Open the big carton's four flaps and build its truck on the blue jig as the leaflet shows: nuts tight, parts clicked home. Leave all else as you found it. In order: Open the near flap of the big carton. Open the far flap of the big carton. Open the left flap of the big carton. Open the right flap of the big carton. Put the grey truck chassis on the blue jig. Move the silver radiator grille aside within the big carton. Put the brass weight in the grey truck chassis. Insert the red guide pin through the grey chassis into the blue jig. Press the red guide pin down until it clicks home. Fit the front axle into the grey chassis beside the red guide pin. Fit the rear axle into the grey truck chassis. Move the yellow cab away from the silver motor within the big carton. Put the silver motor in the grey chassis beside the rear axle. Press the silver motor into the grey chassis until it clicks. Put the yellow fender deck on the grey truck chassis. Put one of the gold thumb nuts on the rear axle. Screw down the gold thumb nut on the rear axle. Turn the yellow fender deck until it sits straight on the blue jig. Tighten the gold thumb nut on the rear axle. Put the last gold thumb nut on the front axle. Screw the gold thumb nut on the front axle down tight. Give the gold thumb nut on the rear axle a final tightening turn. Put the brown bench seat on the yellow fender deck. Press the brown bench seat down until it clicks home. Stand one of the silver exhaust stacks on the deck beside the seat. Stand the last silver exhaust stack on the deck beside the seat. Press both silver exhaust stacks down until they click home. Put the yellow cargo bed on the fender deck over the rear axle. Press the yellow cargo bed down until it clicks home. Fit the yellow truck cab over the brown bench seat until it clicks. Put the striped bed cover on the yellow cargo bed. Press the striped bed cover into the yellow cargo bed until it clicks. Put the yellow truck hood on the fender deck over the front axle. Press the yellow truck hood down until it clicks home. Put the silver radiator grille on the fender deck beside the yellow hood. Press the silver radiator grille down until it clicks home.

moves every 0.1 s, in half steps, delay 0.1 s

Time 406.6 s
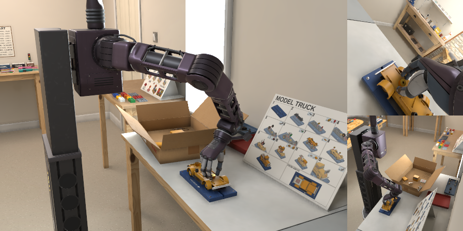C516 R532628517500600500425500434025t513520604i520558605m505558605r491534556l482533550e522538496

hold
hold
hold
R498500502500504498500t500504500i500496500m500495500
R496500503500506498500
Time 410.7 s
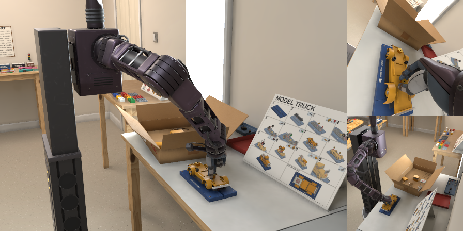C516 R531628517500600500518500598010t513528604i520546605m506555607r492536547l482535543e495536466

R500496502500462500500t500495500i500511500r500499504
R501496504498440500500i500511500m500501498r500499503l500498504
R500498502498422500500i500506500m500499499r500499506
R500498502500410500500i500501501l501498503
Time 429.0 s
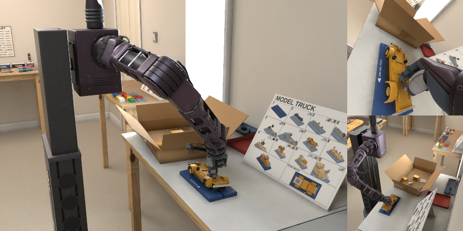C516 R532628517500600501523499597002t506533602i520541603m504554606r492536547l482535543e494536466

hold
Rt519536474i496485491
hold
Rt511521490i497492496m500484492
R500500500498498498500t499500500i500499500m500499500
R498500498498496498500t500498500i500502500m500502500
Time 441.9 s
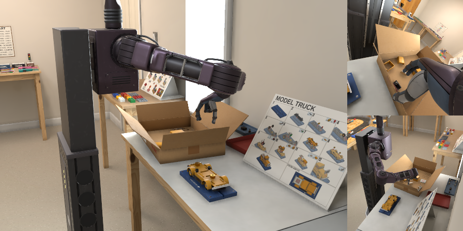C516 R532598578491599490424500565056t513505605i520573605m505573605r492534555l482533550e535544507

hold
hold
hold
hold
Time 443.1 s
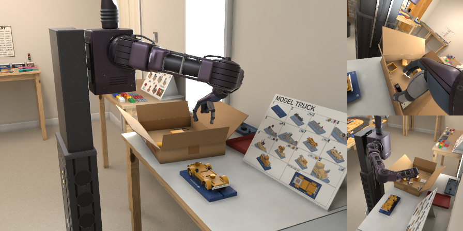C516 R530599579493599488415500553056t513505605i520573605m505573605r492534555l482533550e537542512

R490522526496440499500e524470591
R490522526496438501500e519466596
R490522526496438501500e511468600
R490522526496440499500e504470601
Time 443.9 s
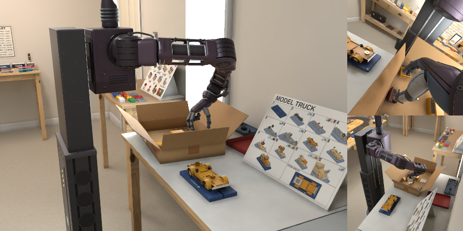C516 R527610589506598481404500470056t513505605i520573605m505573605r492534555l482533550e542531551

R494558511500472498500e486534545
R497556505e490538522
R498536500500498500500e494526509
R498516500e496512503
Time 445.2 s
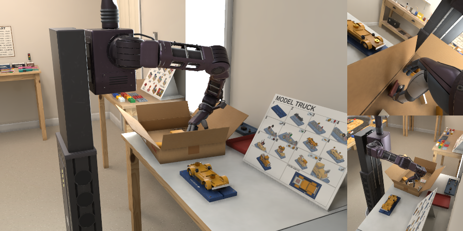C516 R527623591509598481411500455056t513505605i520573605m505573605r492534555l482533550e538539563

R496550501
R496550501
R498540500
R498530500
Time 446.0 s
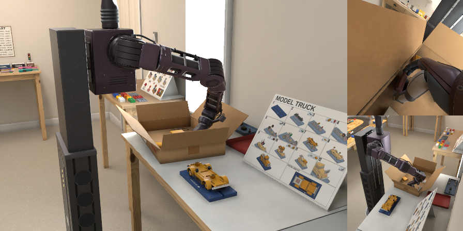C516 R527637591510598481411500455056t513505605i520573605m505573605r492534555l482533550e534550565

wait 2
Rt500505500i500495500m500495500
hold
Rt500505500i500495500m500495500
Rt500505500i500495500m500495500
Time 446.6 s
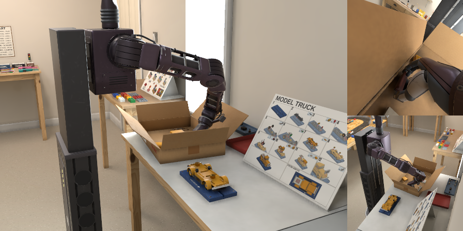C516 R527637590510598481411500455048t513509605i520569605m505569605r492534555l482533550e534550565

Ri500495500m500495500
Rt499504500i500495500m500495500
Rt499499500i500495500m500499500
Rt500505499i500498499m500498499
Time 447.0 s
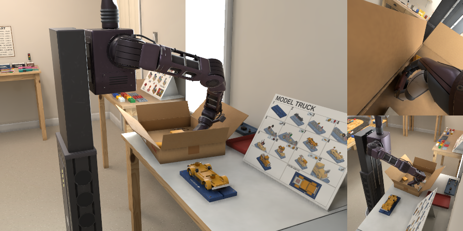C516 R527637590510598481411500455042t513511605i520565605m505565606r492534555l482533550e534550565

Rt501512498i500497499m500496498r500500498l500500498
Rt502518497i499495499m500493498
Rt501516498r500500497
Ri499492499m499491498l500500498
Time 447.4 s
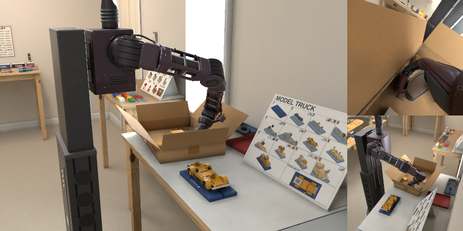C516 R527637590510598481411500455040t513513604i520565605m506565605r492534554l482533548e534550565

Ri499491499r500500498
Rr500500498l501500498
Rr500500498l501501498
hold
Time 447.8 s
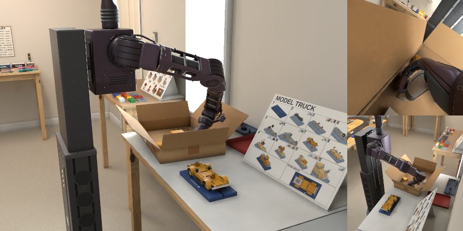C516 R527637590510598481411500455039t513512604i519564605m505564605r492534551l482533546e534550565

R498482502t501516497i500493499r500500498l500500498e504480501
R498452502e513454494
R498424500500502500500e521440482
R497412496500504500500r499501498l500501499e522434476
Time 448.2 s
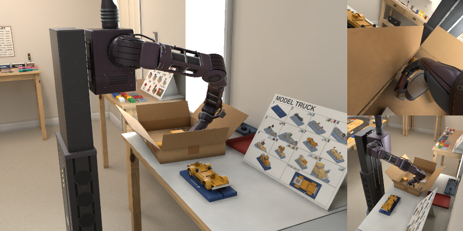C516 R527631591510598482411501455039t513512604i520564605m505564605r492534549l482534544e536546565

R498406490500514500500e522430464
R499406482500528500500e522432449
R499414474498540500500
R500424467498550502500
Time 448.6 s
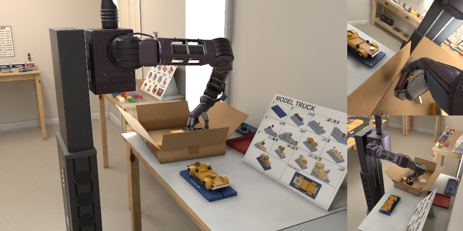C516 R527612588508598481405501467039t513512604i520564605m505564605r491535548l482535543e540531557

R502438463500556502500e509452415
R501450461500560500500
R499460460498562500500
R499470460498562502500e494496395
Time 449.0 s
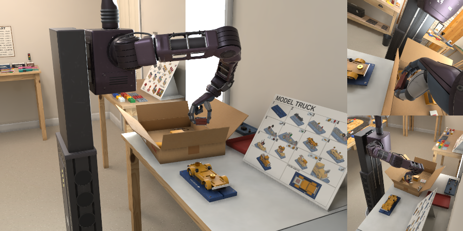C516 R527599580500598479400501508039t513512604i520564605m505564605r491535548l482535543e543521539

R501480459500560502500e487512391
R501492459500560500500e478520388
R499500460500560500500e471526391
R499506460500560500500e467522404
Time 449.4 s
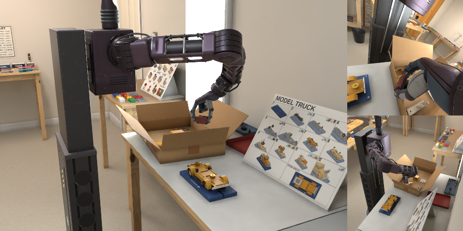C516 R527596571490598482413501549039t513512604i520564605m505564605r491535548l482535543e540522517

R501514459500562500500e462518411
R499520460500562500500e454526411
R499522460500560500500
R499522458500560500500
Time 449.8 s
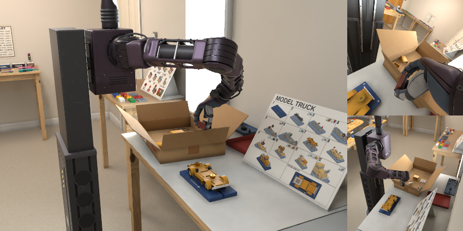C516 R527599563483598488443500582039t513512604i520564605m505564605r491535548l482535543e532526498

R499522460500560500500
R499524460500560500500t500516498m501493499r500501499l500500499
R499524460500560500500
R501524457500560500500
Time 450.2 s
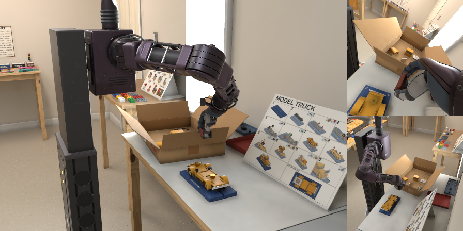C516 R528604554479598496484500599039t513512604i520564605m505564605r491535547l482535543e521530483

R499524458500560500500
R499522460500560500500
R499522460498562500500
R499524460498560500500e444500469
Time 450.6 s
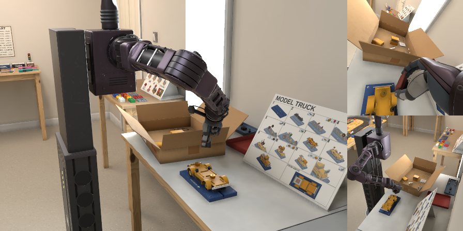C516 R528609545480598506527500596039t512512605i520564605m506564606r491536547l482535542e507532472

R499524460498560500500t502516498i499492499m499492498e451498474
R499524462500560500500e458496479
R497524462500560500500e460500483
R497522462500560500500e465500486
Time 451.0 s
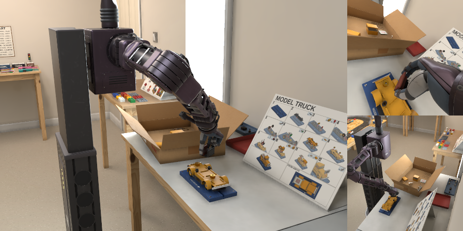C516 R528614537483598513565501576039t513512605i520564605m505564605r491536547l482535542e496532466

R500524464498558498500e470504489
R500526467500552498500e483508495
R502528475500540498500e502504502
R502536487500522500500
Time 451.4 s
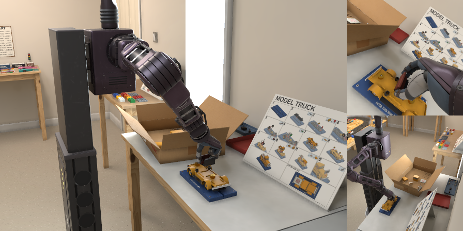C516 R528620529490598519589501545039t513512605i520564605m505564605r491536547l482535542e491533464

R502534500
R503520504
R500506502
hold
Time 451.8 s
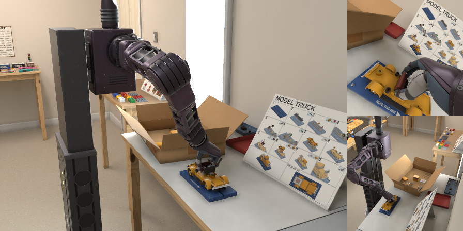C516 R528625528491598519592501540039t513512605i520564605m505564605r491536547l482535542e496534466

hold
R500500502
hold
hold
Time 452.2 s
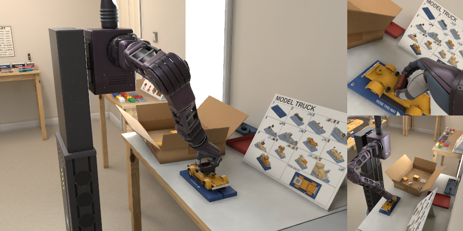C516 R528625528491598519592501540039t513512605i520564605m505564605r491536547l482535542e496534466

hold
R498504502500502498500
R498506500
R498508500t502516497
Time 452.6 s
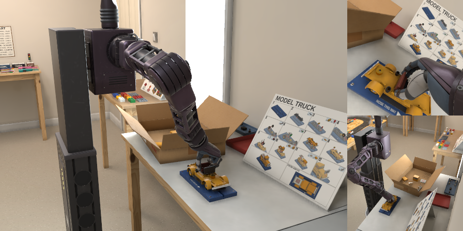C516 R528626528492598519592500539039t513512605i520564605m505564605r491536547l482535542e497534466

R498510502
hold
R500502502
hold
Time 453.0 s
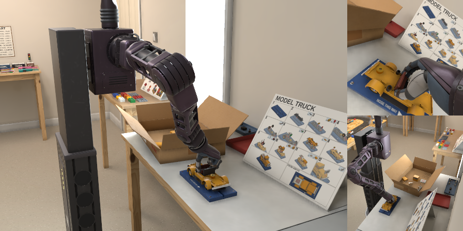C516 R528627528492598519592500539039t513512605i520564605m505564605r491536547l482535542e499534467

R500502502
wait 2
Rt501512498i499494499m500495499
Rt500504500i500498500m500498500
R498500502t500499500i500501500m500501500
Rt500497500i500504500m500503500
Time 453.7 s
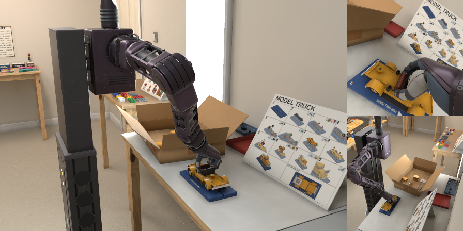C516 R528627528492598519592500539040t514512605i520564605m506564605r491536547l482535542e499534468

Rt500496500i500505500m500505500
Rt500495500i500507500m500507500r500500503l500499501
Rt499497500i500504500m500505500r500499503l500499504
Rt499499500r500498506
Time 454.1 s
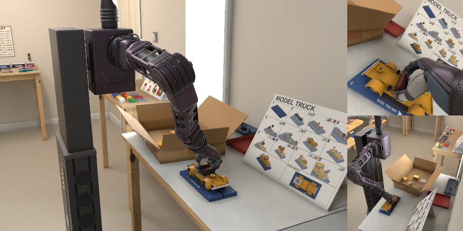C516 R528627528492598519592500539049t513508605i520569606m506569605r491536547l482535543e499534468

Rr500499504l501499505
Rt500501500r500500503
Rr500500502l501499503
Rr500500502
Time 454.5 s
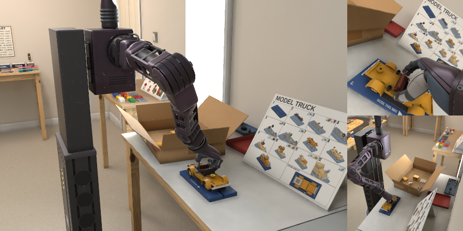C516 R528627528492598519592500539052t513507605i520571605m506572605r491534553l482533548e499534468

R500496502
R500484502r500500501
R500472502502500500500
R500466500
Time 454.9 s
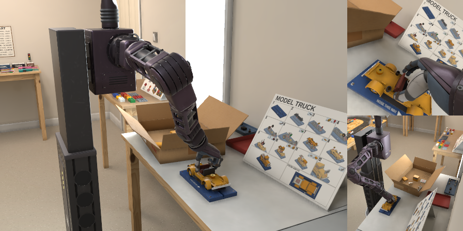C516 R528625528492598519592500539052t513507605i520571605m506572605r492534555l482532550e498534467

R498468500500500500500
R500480502
R500492502e508488501
Re517486503
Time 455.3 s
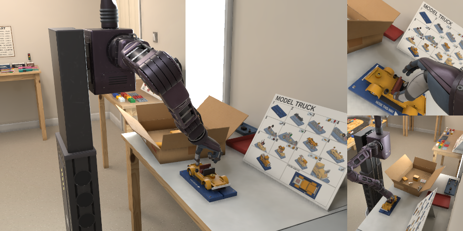C516 R528620528492598520592500539052t513507605i520571605m506572605r492534555l482532550e491533464

R500500502
hold
hold
hold
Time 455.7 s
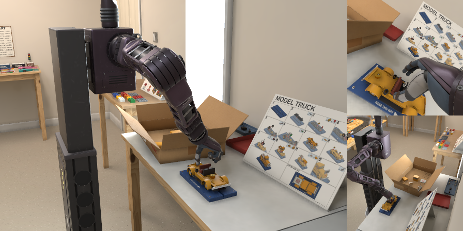C516 R528620528492598520592500539052t513507605i520571605m506572605r492534555l482532550e493531465

R514494508500486498500t500511500i500489500m500488500
R529490513499472496500
R538492518499464494500t500511500i500489500m500488500
R540496517499462494500t500511500i500494500
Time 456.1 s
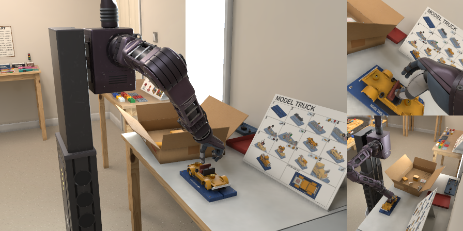C516 R532619530491598518586498551034t513515605i520562606m506562605r492534555l482532550e494531465

R540498517499462494500t500506500i500494500m500495500
R533498516499466494500i500494500m500495500
R526498512499470494500t500502499i500497499m500498499
R522498508499474494500t501511497i499494498m499495498r500500499l500501499
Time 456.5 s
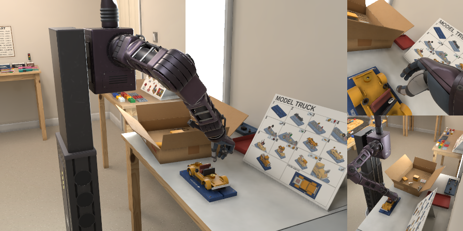C516 R539619533491598515570496571020t513523605i520555606m506555605r492534555l482532550e500532468

R520500511499476494500t500502499i500498499m500499499r500500501l500500501
R518500511499474494500t501510497i499494499m500495499r500500499l500501499
R514500510499466494500t501515494i499491497m500492497r500500498l500500498
R512498508501460494500t502519493i499490497m499491497l501500498e512514510
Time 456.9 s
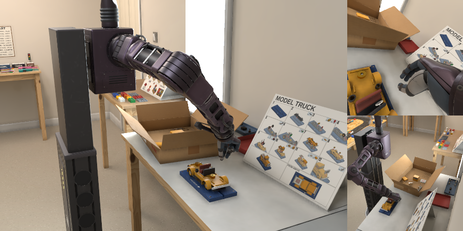C516 R544619534492599513556494583008t514530603i519550604m505552604r492534555l482533549e503534469

R505498505503454491500t499492503i501505502m500504502r500500501l500500501e510516508
R494498501503446491500
R481498493505440491500
R465498484505438491500
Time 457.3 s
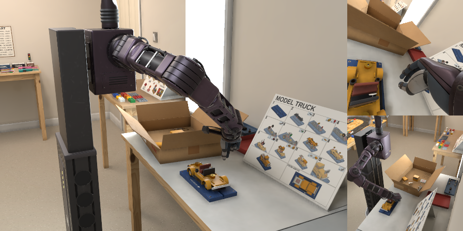C516 R544619534493599512523490597011t513529604i520552605m505552605r492534555l482533549e505536471

R449498478506438491500i500501500
R443500474505440491500
R443502474505444491500
R454508480503454493500
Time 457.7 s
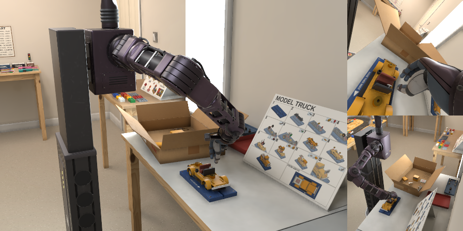C516 R534618529494599513479486597016t513525605i520553605m505554605r492534555l482533550e505536471

R469512487503468495500
R485510495502484500500
hold
R498502502
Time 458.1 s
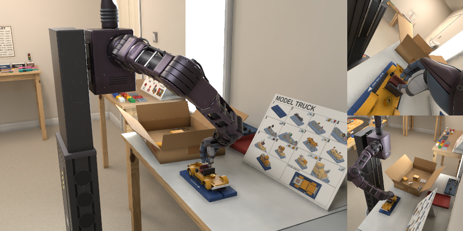C516 R528620526494599514461484591016t513525605i520553605m505554605r492534555l482533550e504536470

hold
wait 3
R500504500498500498500
R500508500
R498508500
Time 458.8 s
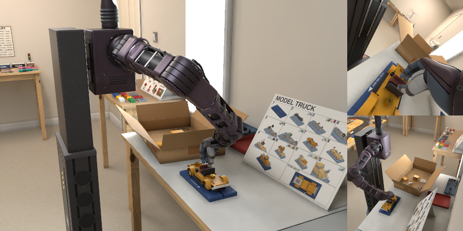C516 R528621526494599514461485591016t513525605i520553605m505554605r492534555l482533550e504536471

R500508500
R500508500
R500510500
R500514500t500499500
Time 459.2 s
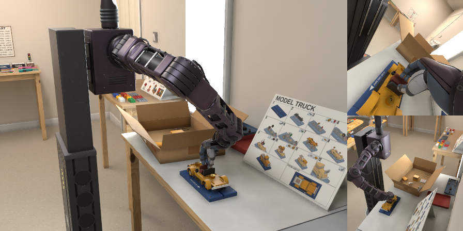C516 R528622526495599513461486591016t513526604i520554605m505554605r492534555l482533550e505537471

R500516500m500499500
R500518500
R500520500
hold
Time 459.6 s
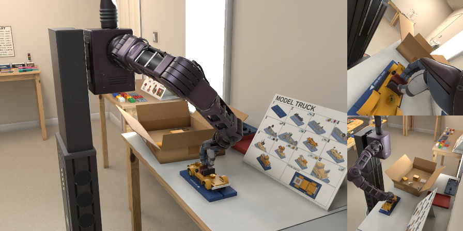C516 R528622526495599514461485591016t513526604i520554605m505554605r492534555l482533550e505537471

Rt500498501
hold
Rt500501500i500498500m500498500
R498510502t501506499i499496499m500496499r500500499l501500499
R499500504t501510497i499494498m500494498r500500498l501500498
R499494504
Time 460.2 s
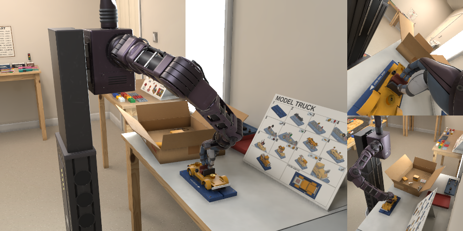C516 R528622526495599514461485591016t513526604i520554605m505554605r492534555l482533550e505537471

R499488506t501507498i500497499m500498499r500500498l501500498
Rt499493502i501504501m500504501r500500502l500500502
R499494504i501505502m500505502r500500502l500500501
R498498502t499492502
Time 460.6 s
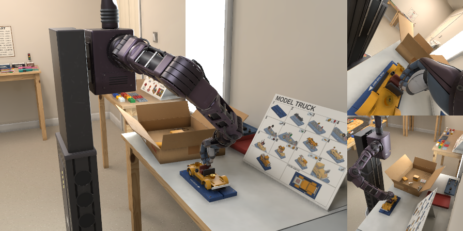C516 R528621526495599513461486591004t513533602i519550604m505550603r492534553l483533548e504536470

Rl500500501
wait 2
Rt500498500i500501500m500499500
Rt500491502i499510502m499493495
Rt500479502i498523502m499484480
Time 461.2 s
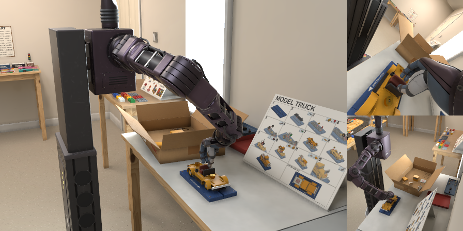C516 R528621526495599513461486591016t512525604i520554606m505554605r492534555l482533550e504536470

Rt500470500i496529500m500484467
Rt501473498i494525496m501490465
Rt501482497m501497479
Ri496508498m500499491
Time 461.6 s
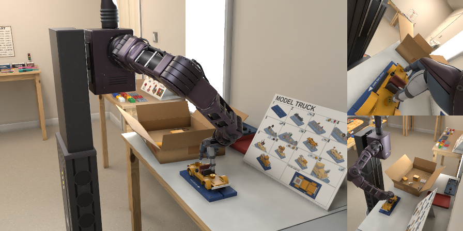C516 R528621526495599513461486591048t512498606i517581607m505536574r492534555l482533550e504536470

Rm500500496
Rm500501497
R500488512500496500500t500511501i500487501
R502468534500492500500i500483502
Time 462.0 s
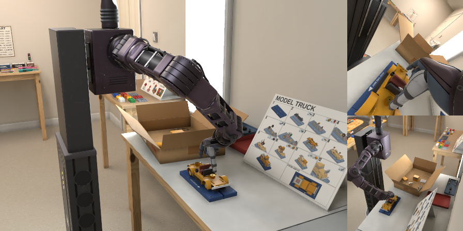C516 R528621526495599513461486591060t513490603i513588604m505536563r492534555l482533550e504536470

R505456560498488498500t500514500i500484501
R505452584498484498500t500511500i500487500
R507452598496480499500t499512500i500489500
R508450604495478497500t500514500i500488500
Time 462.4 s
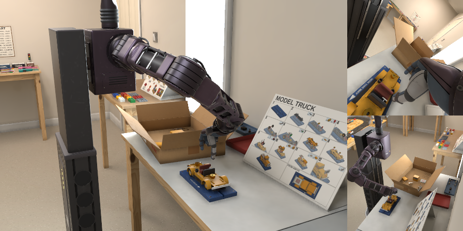C516 R529613537494599512454487588036t513504604i513570605m505537563r492534555l482533550e507537472

R508452602495478497500t500511500i500493500
R506456603498480498500t500509500i500495500e564516562
R507462606498478498500t500499500i500496500
R507472608497478496500t500509498i501486497m500500498r500500499l500500499
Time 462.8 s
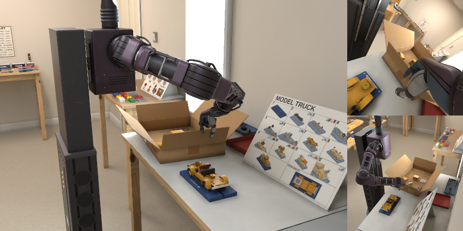C516 R531603558494600508440490580018t513518605i513560605m505537563r492534555l482533550e519542483

R507486610497478496500t500503499i500497499m500500499r500499500l500500501
R507500610497478496500t501515497i502488497m500500498r500500499l500500499
R505516611497476496500t500500501i499506502m500500501r500500501l500500501
R505530607497478494500t500504499i500496499m500499500r500500499l500500499e539522619
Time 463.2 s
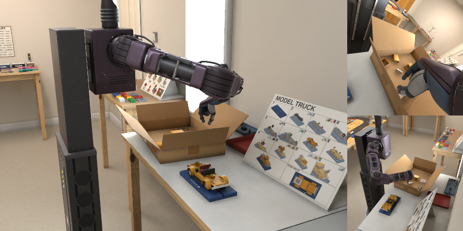C516 R533600581495600505428493569008t513524603i514551604m505537561r492534555l482533550e533546503

R504540605497478494500t499494502i498508502m500500501r500500501l500500501e527522619
R506546601497480494500e515526619
R505552599499480494500e503528619
R505554597499480494500
